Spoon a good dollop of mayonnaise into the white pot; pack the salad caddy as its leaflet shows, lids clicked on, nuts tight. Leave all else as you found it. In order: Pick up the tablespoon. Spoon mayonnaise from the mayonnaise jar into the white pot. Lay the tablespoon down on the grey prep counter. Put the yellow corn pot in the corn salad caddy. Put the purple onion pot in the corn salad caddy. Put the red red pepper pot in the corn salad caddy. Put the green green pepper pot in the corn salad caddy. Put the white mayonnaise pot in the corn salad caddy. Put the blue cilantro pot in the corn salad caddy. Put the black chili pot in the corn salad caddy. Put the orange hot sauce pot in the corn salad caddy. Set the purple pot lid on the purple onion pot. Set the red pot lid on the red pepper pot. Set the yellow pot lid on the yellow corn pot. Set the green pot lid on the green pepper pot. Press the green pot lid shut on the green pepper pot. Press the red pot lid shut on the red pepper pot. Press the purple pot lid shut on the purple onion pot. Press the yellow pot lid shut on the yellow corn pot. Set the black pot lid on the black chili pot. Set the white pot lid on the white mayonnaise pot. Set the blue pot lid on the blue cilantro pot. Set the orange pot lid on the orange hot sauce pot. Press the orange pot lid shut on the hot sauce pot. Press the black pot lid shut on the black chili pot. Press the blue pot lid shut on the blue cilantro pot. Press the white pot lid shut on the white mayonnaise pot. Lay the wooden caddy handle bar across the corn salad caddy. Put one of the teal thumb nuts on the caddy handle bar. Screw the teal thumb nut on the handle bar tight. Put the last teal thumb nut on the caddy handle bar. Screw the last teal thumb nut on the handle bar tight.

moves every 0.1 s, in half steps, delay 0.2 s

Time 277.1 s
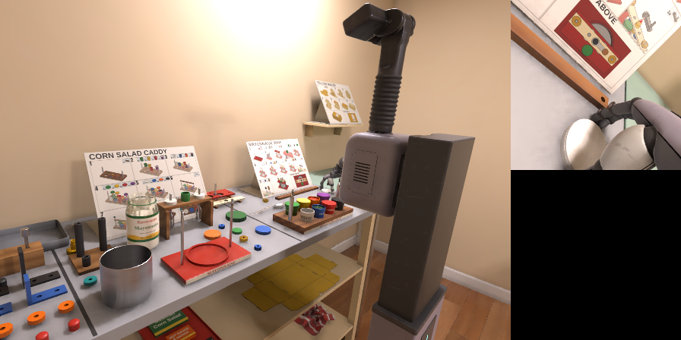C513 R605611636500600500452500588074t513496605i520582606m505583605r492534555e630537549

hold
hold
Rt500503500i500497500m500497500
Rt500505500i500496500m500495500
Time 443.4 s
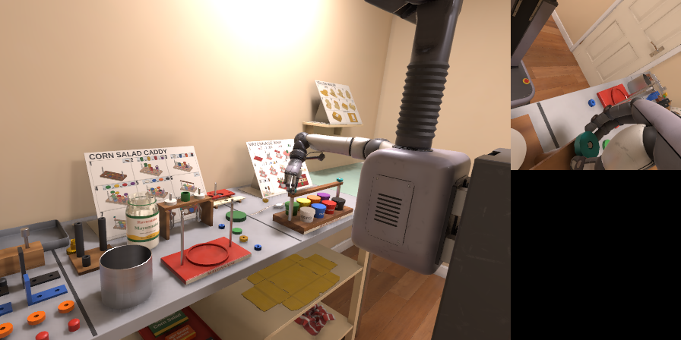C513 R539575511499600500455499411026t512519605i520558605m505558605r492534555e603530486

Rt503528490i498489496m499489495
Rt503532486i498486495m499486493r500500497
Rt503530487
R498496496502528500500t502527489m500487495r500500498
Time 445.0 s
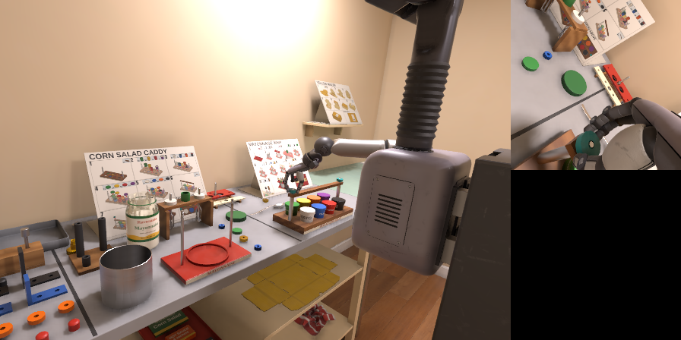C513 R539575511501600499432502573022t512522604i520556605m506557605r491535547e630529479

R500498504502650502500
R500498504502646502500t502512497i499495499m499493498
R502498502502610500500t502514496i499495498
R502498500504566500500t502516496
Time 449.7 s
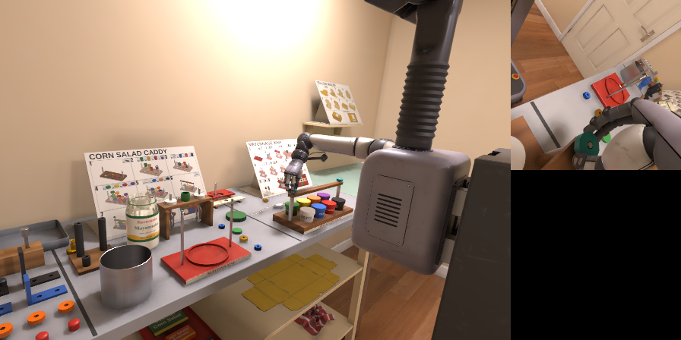C513 R539575511500600500431500427021t513522604i520555605m506557605r492534551e613530485

R498500500500632502500t501521493r500501498
R498498500500630502500t501519494i499489497m500490497
R498500500500628502500t500517495i499490497m500491497
R498500500500628504500t500516495r500501499
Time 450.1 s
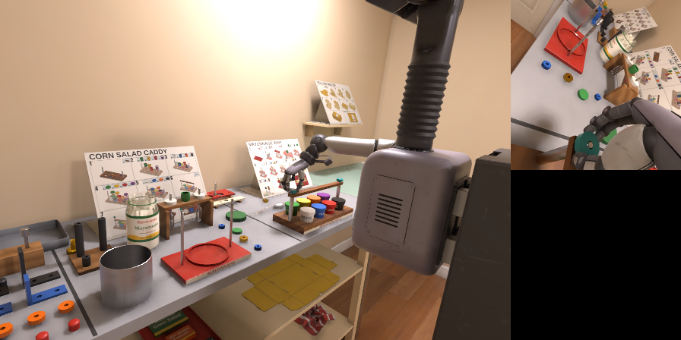C513 R539575511501600500400501490021t513522604i520555605m505557605r492534549e628529480

R498500500500630504500t500514496i498492498m500492497
R500500502500632504500t501513496r500501499e484496508
R500500502500632502500t501512497i498493498m500493498r500501499
R500500502500634502500t501513497i499492498e438494526
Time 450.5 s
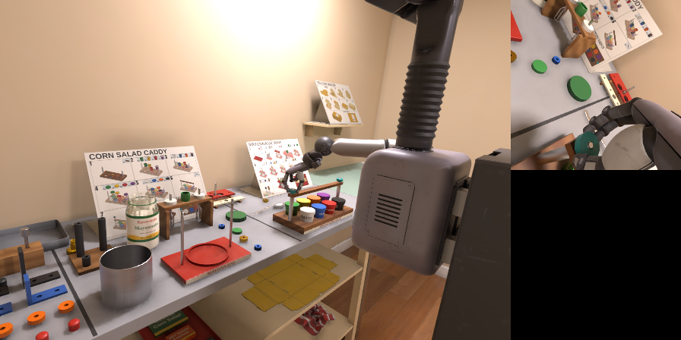C513 R539575511500600500423501564022t512522604i520556605m505557605r492536547e630528479

R500500502500634500500t501516495i499490497m500491497
R502500502502634500500t502518495
R502500500502624498500t502520494i498489497m499489497e404492524
R502498500502588498500
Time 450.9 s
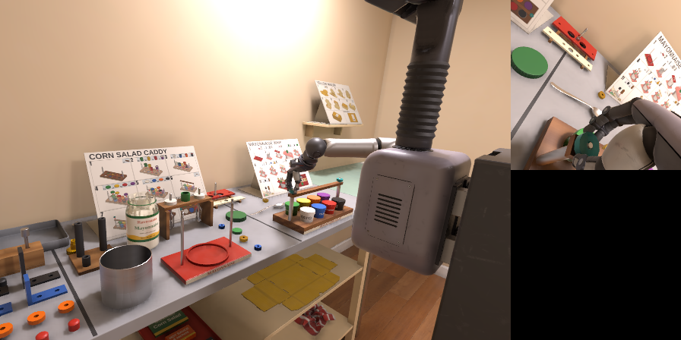C513 R539575511499600499486501599021t512522604i521555605m506557605r492536547e619526483

R502498500502550498500
R502498498500520500500t501518495i498491498m500491497
R502500498t501516496i499493498m500493497
Rt501513497i499494498m500494498
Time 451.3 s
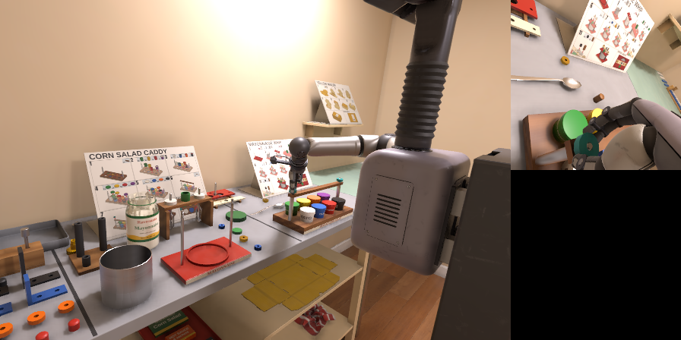C513 R539575512500600500524500597021t512521604i520554605m505556605r492536547e609526485

Rt500510498i499495499m500496499
Rt500505499i499498499m500498499
R500500498500498500500t500501500i499500500m499500500
R500500498500472500500t500499500i500502500m500501500
R500500498500434500500t500498500i500503500m500503500
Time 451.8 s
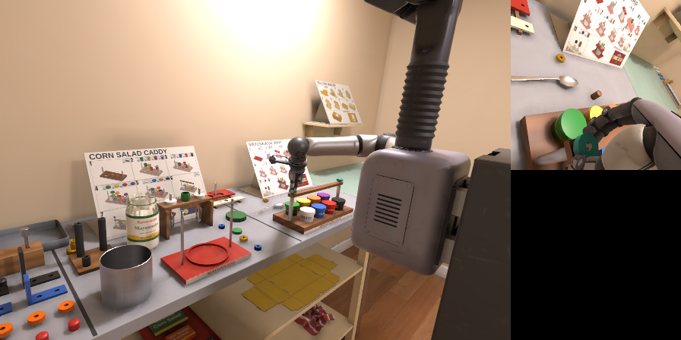C513 R539575512499600500525500597024t512520605i520555605m505556605r492536547e609526485

R500500498500400500500t500497500i500504500m500504500
R500498496500380500500t500493500i500509500m500508500r500499502
R500496496502372500500i500507500m500506500r500499504
R498496494502368502500t500497500r500499505
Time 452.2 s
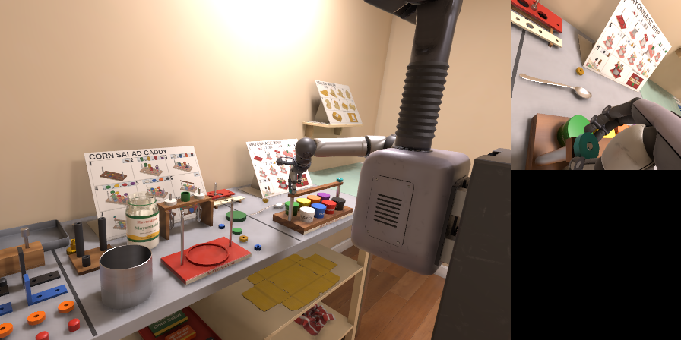C513 R539576512500600499482501598032t513516605i520560605m505561605r492536547e619526483

R498496496502368502500t500501500r500499505
R498496498502368502500r500499504
R498496500502370504500r500499503e516510494
R498496500502372504500
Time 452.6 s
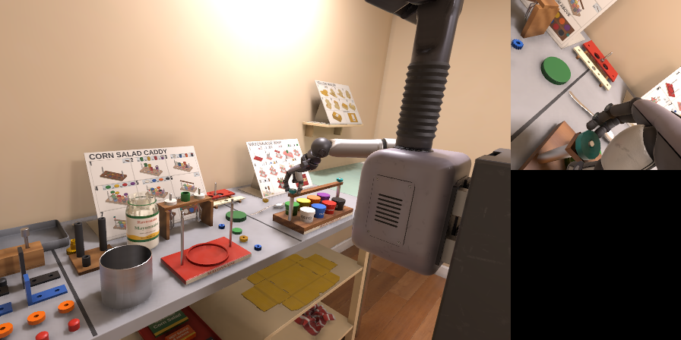C513 R539576511501600499421502561039t513513605i520565605m505565605r492534553e630528479

R498496500502372504500r500500501
R498496498502370504500r500500501
R496496496502368504500e432512528
R496496496500366504500
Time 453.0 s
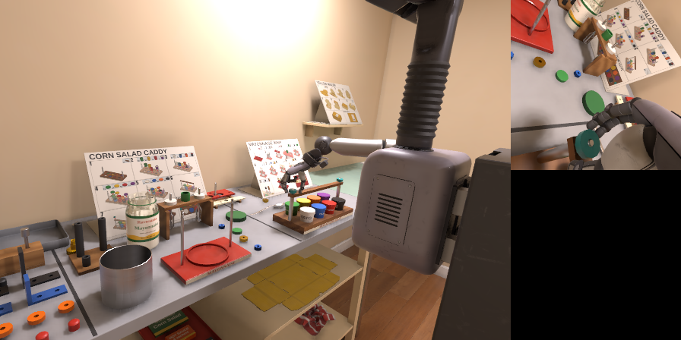C513 R539576511501600500400501495038t513514605i520565605m505565605r492534555e627529481

R498498496500366502500
R498496496500366502500
R498496496500390502500
R498496496500428502500
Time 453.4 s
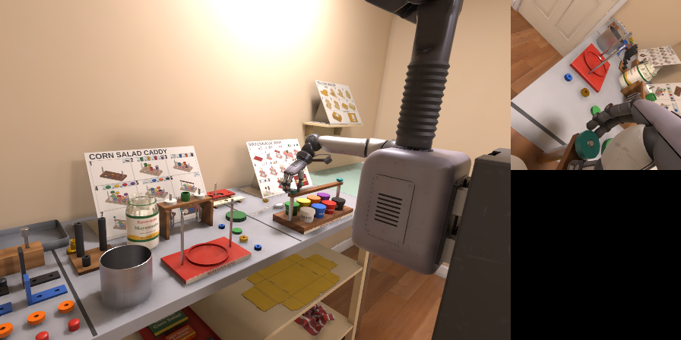C513 R539576511500600500429500429038t513514605i520565605m505565605r492534555e612530485

hold
R502498496
hold
hold
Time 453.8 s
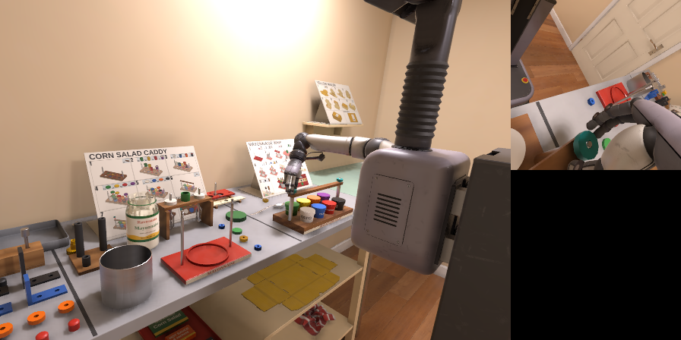C513 R539575511499600500455499411038t513514605i520565605m505565605r492534555e603530486

Rt500505500i500495500m500496500
Rm500495500
R502498496t500506500i500495500m500495500
Rt500505500i500495500m500495500
Rt500505500i500495500m500495500
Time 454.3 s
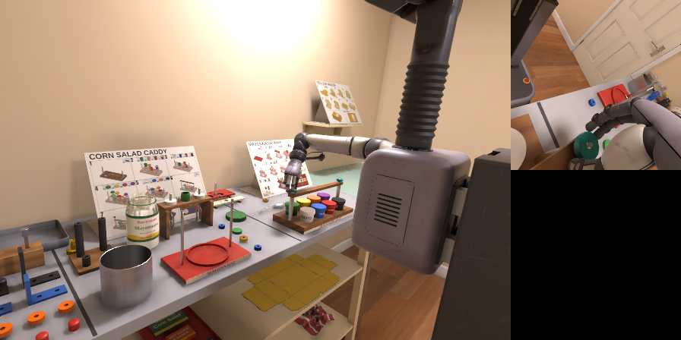C513 R539576511499600500455500411030t513518605i520560605m505561605r492534555e603530486

Rt501507498i499497499m500497499
Rt502518495i499493498m500493497r500500498
Rt503525490i498490496m500489495
Rr500500497
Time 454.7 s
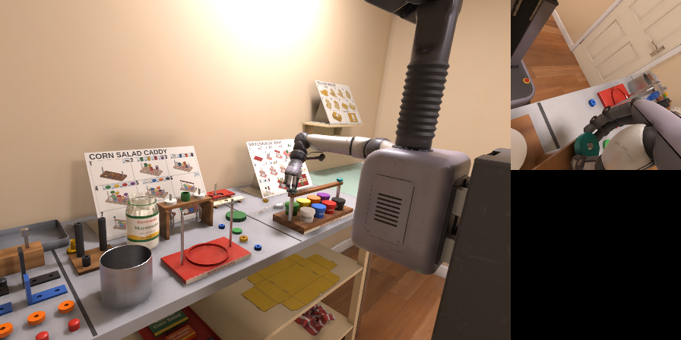C513 R539576511499600500455500411023t512521605i520556605m505557605r492534555e604530486

Rt503525490i498487496m499488495
Rt503529489i498485496m499486495r500500498
Rt504529488m499486494r500500498
Rt504528489i499486496m500487495r500500498
Rt503525491i499488496m500489496r500500498
R500496496500506500500t503522493i499490497m501491497r500500498
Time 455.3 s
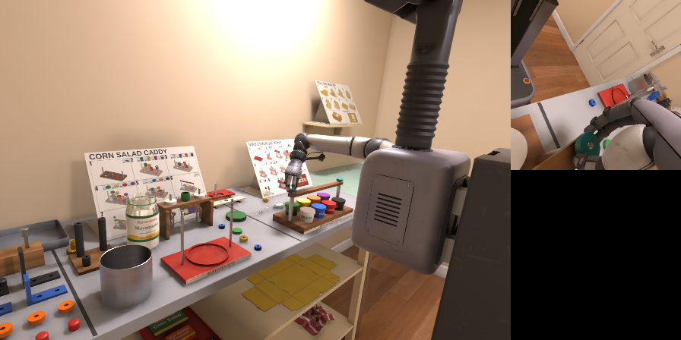C513 R539576511499600500455500411021t512522604i520556605m504556605r492534550e604530486

R500496496500540500500t503519494i499491497m501492497r500501498
R498498498500580500500t502517495i499492498m500493498r500501498
R500498498500612500500t502516496i499494498m500494498e604500482
R500498498500626500500t502515496r500501499
R500498498500630500500t502514497m500494498
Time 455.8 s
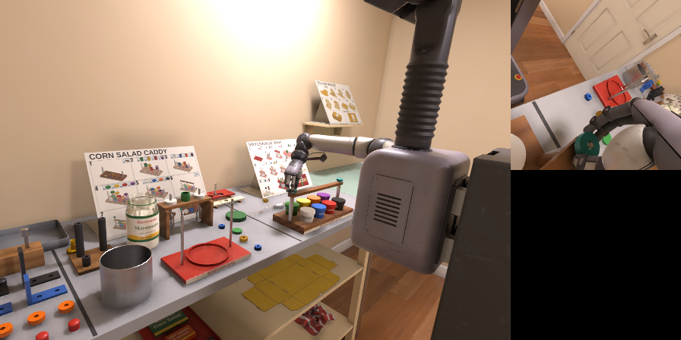C513 R539576511500600500428500431022t512522604i520556605m505557605r492535548e613529485

R498498498500630502500r500501499
R498498498500630502500t503516495i499492498m499492497
R498498498500628504500t503517495e552500478
R500498500498626504500
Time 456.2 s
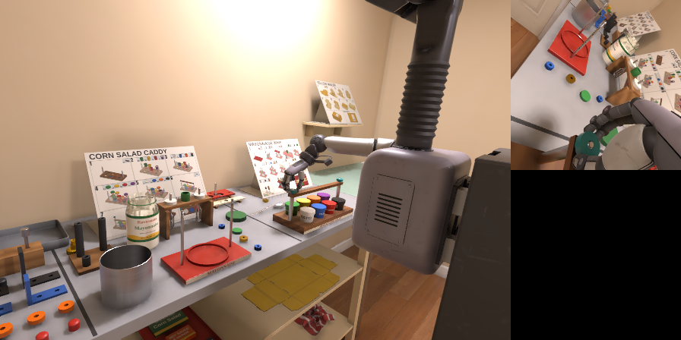C513 R539576511501600501400501496022t512522604i520556605m505557605r492536547e627528480

R498498500500626504500t503518494i498490497m500491496
R498498500500626502500
R500498500500630502500e466496516
R500498500500632502500t504520494i498489497m500490497
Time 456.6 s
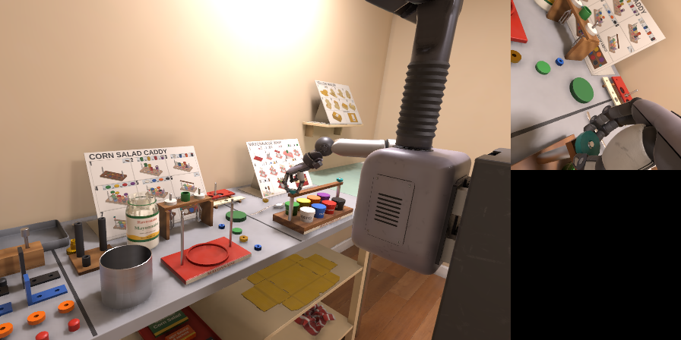C513 R539576511501600499420501560022t512523604i520557605m505557605r492536547e630528479

R500498502502634502500t504521493i498488497m500489496
R500496502502634500500
R502498500502630500500
R500496500502600500500t502520494i499489497m499491497e420494518
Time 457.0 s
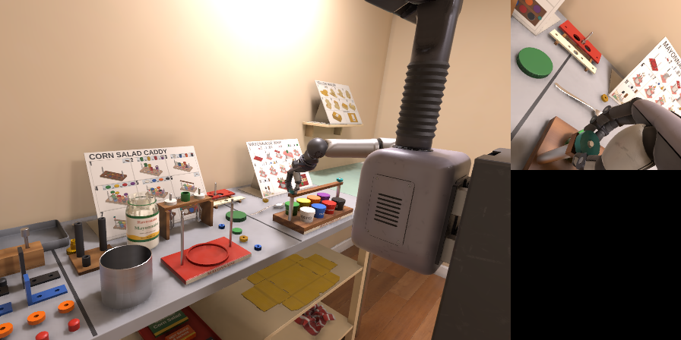C513 R539576511500600499472501596021t513522604i520556605m505557605r492536547e620526483

R500496500502560500500t502518494i499491497m499492497
Rt501517495i499492498m500493498
Rt502516495m500494498
Rt502515496i499493498m500495498
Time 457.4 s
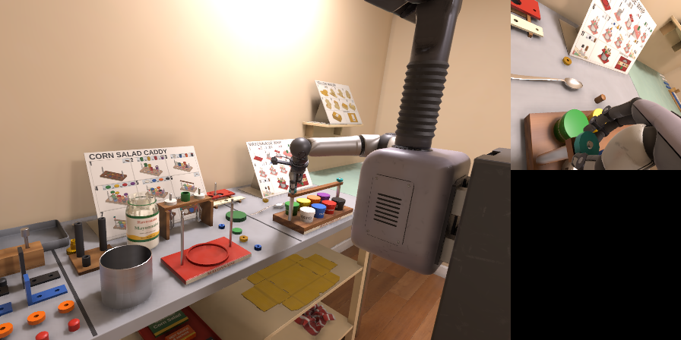C513 R539576511499600500523500597022t513521604i520556605m505556605r492536547e610525485

Rt502514496i499494498m500495498
Rt501509498i499496499m500497499
R502498498t500502500i500499500m500499500
R502498498500484500500t500499500i500501500m500501500
R500498498500446500500t500498500i500503500m500503500
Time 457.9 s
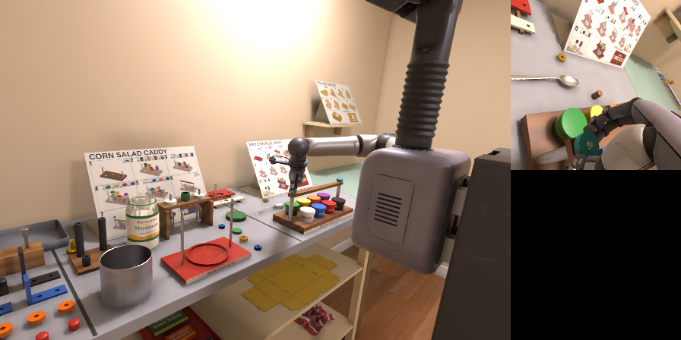C513 R539576511499600500525500597023t513521604i521556605m505556605r492536547e610526485

R500496498500410500500t500497500i500504500m500504500
R500496496500384500500t500495499i500506500m500506500r500499501
R500496496502374500500t500495500i500506500m500505500r500499504
R498496494502370500500t500497500i499504500m500504500r500498506
